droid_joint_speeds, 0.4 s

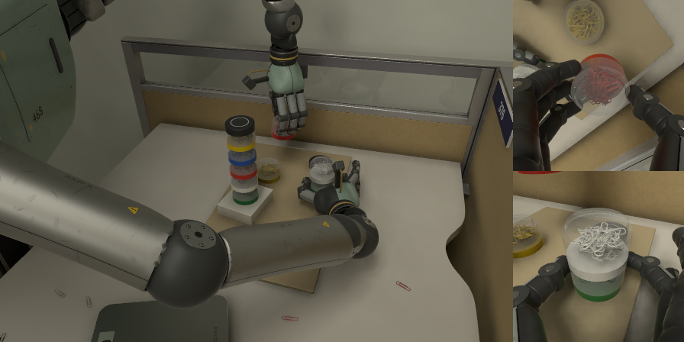R joints 64 17 -94 54 -13 51 138, 620 107 39, -8 98 -19, 99 9 7, 51, tips 0 -36 144, 23 78 145, 0 32 146, -23 77 145. L joints 115 35 -119 101 -73 17 81, 542 210 137, 0 0 -100, -31 95 0, 53, tips 0 37 145, 23 -26 146, 0 -33 146, -23 -23 147. Torso joints 636. Base. Camera 468 -632 609, 0 81 -59, 100 -4 -5

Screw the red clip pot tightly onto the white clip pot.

[0.00, 0.00, 0.00, 0.01, 0.00, 0.00, 0.00, 0.71, 0.000, 0.000, 0.000, 0.000, 0.000, 0.000, 0.000, 0.000, 0.000, 0.000, 0.000, 0.000, -0.10, -0.50, 0.01, -0.56, 0.04, 0.16, 1.97, 0.69, 0.000, 0.000, 0.000, 0.000, 0.000, 0.000, 0.000, 0.000, 0.000, 0.000, 0.000, 0.000, -0.001, 0.000, 0.000, 0.000]
